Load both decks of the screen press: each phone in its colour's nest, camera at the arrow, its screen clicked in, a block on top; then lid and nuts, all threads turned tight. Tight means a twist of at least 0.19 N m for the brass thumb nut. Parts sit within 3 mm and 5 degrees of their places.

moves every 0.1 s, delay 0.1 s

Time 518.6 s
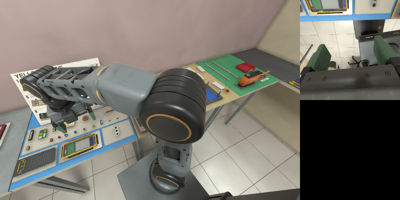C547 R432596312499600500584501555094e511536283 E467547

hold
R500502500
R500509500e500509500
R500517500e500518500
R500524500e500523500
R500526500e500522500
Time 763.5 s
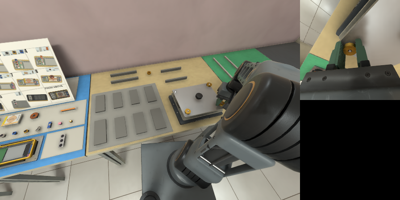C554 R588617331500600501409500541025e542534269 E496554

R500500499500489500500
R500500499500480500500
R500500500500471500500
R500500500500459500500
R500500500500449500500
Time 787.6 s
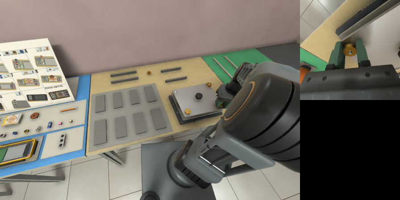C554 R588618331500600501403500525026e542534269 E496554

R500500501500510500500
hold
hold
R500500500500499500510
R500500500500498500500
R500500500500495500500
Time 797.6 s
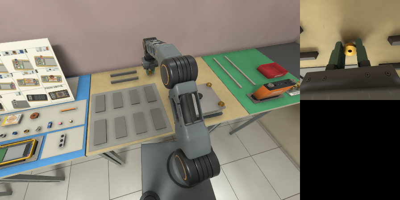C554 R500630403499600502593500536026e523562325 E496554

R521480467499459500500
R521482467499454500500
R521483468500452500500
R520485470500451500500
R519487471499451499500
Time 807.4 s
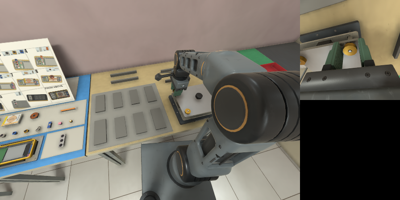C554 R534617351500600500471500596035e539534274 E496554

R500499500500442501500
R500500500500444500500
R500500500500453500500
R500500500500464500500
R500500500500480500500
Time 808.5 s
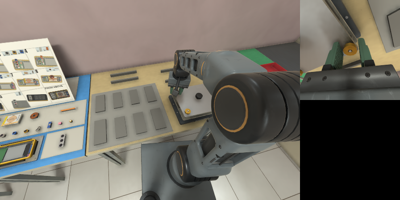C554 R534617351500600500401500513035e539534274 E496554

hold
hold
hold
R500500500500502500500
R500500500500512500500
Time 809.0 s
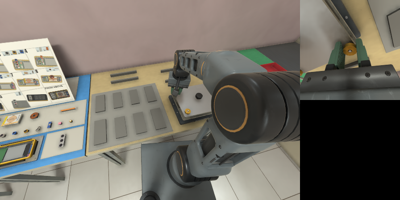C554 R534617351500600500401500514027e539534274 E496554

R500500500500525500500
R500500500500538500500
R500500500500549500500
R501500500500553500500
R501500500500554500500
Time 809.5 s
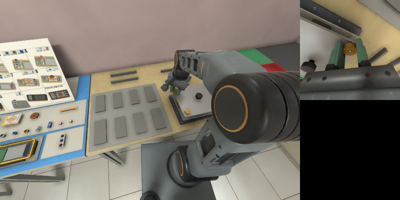C554 R534617351500600500426500568027e539534274 E496554

R501500500500554499500
R501500500500554499500
R500500500500554499500
R500500500500555500500
R500500500500554500500
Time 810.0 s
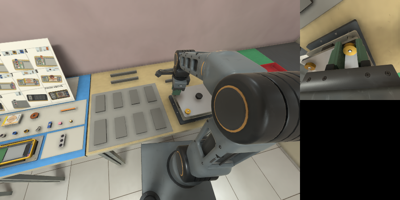C554 R534617351500600501514499599027e539534274 E496554

R500500500500554500500
R501500500500554500500
R501501500500554500500
R501501500500555500500
R501501500500555499500
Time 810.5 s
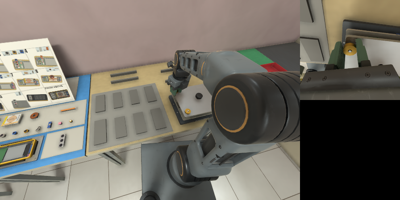C554 R534617351500600501590500544027e539534274 E496554

R500501500500555499500
R500501500500554500500
R500501500500555500500
R501501500500555500500
R501501500500554500500
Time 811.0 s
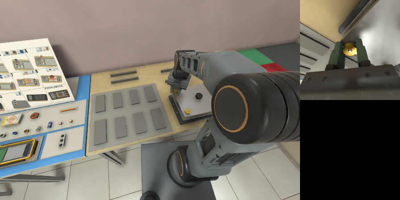C554 R534617351500600501587501450027e539534274 E496554

R501501500500555499500
R500501500499554499500
R500501500500554500500
R500501500500554500500
R500501500500555500500
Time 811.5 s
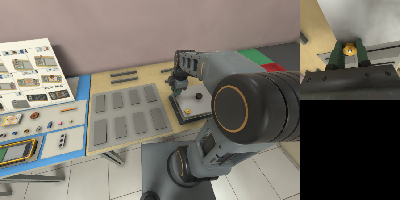C554 R534617351500600501508501400027e539534274 E496554

R500501500500555500500
R501501500500554500500
R501501500500554500500
R501501500500553500500
R500501500500545500500
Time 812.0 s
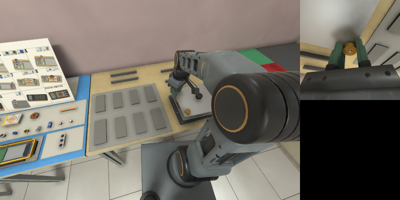C554 R534617351500600501422500437027e539534274 E496554

R500501500500535500500
R500501500499519500500
hold
R500501500500501500500
hold
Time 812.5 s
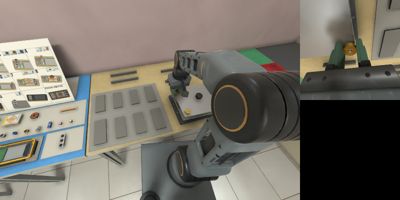C554 R534617351500600501403500474027e539534274 E496554

hold
R501500500500499500510
R501500500500497500508
R500499500500494500500
R500499500500489500500
R500500500500480500500
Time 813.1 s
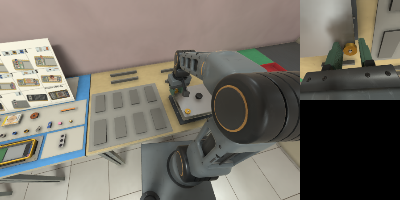C554 R534617351500600500405500469037e539534274 E496554

R500500500500471500500
R500500500500459500500
R500500500500449500500
R500500500500444500500
R500500500500443500500
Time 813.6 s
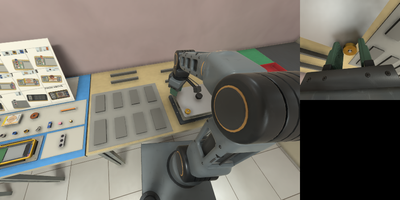C554 R534617351500600500445500416035e539534274 E496554

R500500500500442501500
R500500500500443501500
R500500500500443500500
R500500500500443500500
R500500500500443500500
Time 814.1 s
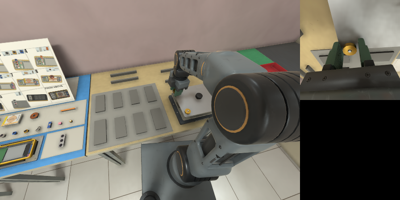C554 R534617351500600501543501410035e539534274 E496554

R501500500500442500500
R500500500500443500500
R500500500500442500500
R500500501499443500500
R500500500499443500500
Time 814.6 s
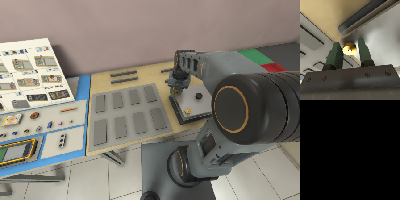C554 R534617351500600501600500491035e539534274 E496554

R500500500500442500500
R500500500500442501500
R500500500500443501500
R500500500500443500500
R500500500500443500500
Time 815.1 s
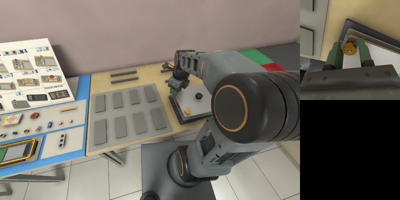C554 R534617351500600500560500580035e539534274 E496554

R500500500500442500500
R500500500500442500500
R500500500500442500500
R500500500500443500500
R500500500500442501500
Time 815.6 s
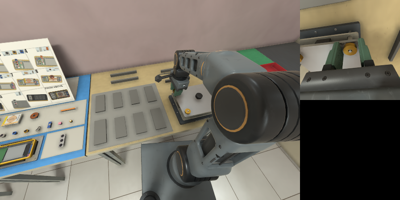C554 R534617351500600500462500592035e539534274 E496554

R500500500500443501500
R500500500500444500500
R500500500500453500500
R500499500500465500500
R501500500500481500500
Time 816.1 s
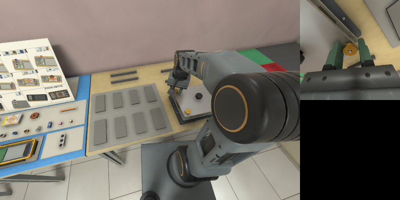C554 R534617351500600500403500524035e539534274 E496554

R500500500500492500500
R500500500
hold
R500500500500501500486
hold
hold
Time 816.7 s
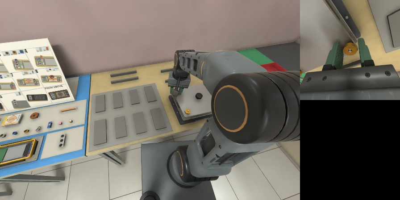C554 R534617351500600500401500513035e539534274 E496554

hold
hold
hold
R500500500500502500500
R500500500500512500500
R500500500500524500500
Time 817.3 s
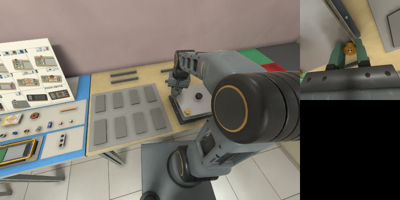C554 R534617351500600500401500514026e539534274 E496554

R500500500500539500500
R501500500500548500500
R501500500500553500500
R501500500500555500500
R501500500500555499500
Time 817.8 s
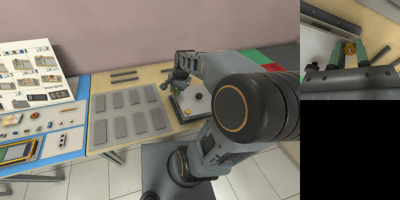C554 R534617351500600500432500574026e539534274 E496554

R501500500500555499500
R501500500500554500500
R501500500500554500500
R501500500500555500500
R501500500500555499500
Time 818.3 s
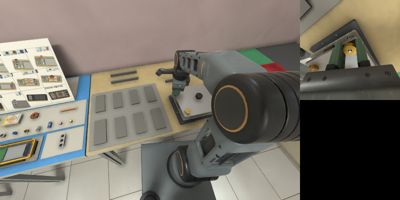C554 R534617351500600501523500597026e539534274 E496554

R501500500500555499500
R501500500500555500500
R501500500500554500500
R500500500500554500500
R500500500500554499500
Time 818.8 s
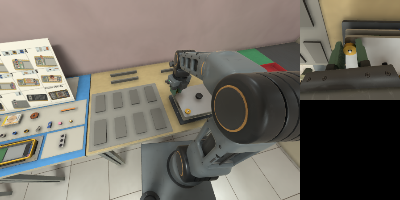C554 R534617351500600501594500535026e539534274 E496554

R500500500500554499500
R501500500500555500500
R501500500500555500500
R501500500500555500500
R500500500500554500500
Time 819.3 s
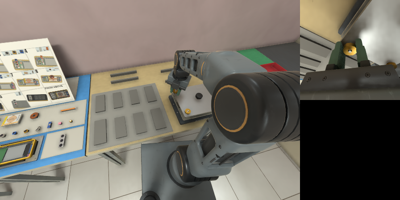C554 R534617351500600501581501442026e539534274 E496554

R500500500500555500500
R500500500500555500500
R500500500500555500500
R500500500500555500500
R500500500500554500500
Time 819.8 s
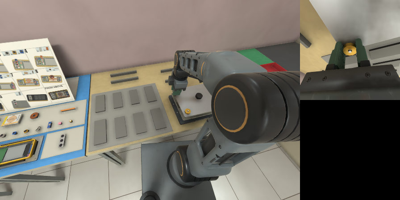C554 R534618351500600501498501400026e539534274 E496554

R500500500500555500500
R500500500499555500500
R500500500499554500500
R500500500500545500500
R500500500500534499500
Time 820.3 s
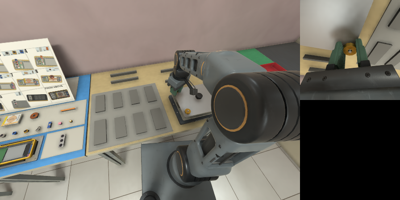C554 R534618351500600500417500445026e539534274 E496554

R500500500500519499500
hold
R500500500500501500500
hold
R500500500500499500510
R500500500500499500509
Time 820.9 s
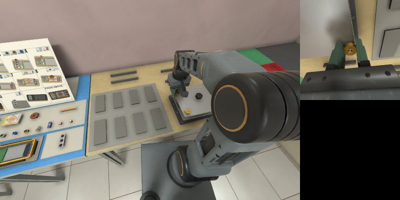C554 R534618351500600500403500475025e539534274 E496554

R500500500500498500500
R500500500500494500500
R500500500500489500500
R500500500500481500500
R500500500500472500500
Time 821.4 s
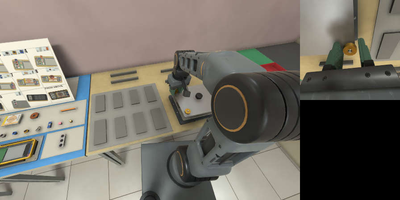C554 R534618351500600500407500464034e539534274 E496554

R500500500500459500500
R500500500500449501500
R500500500500444501500
R501500500500443500500
R501500500500442500500
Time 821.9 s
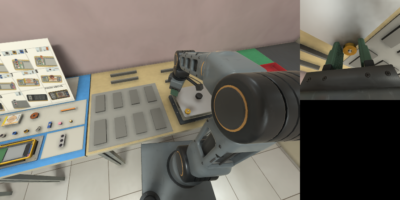C554 R534618351500600501464500407034e539534274 E496554

R500500500500443500500
R500500500500442500500
R500500500500443500500
R500500500500443500500
R500500500499443500500
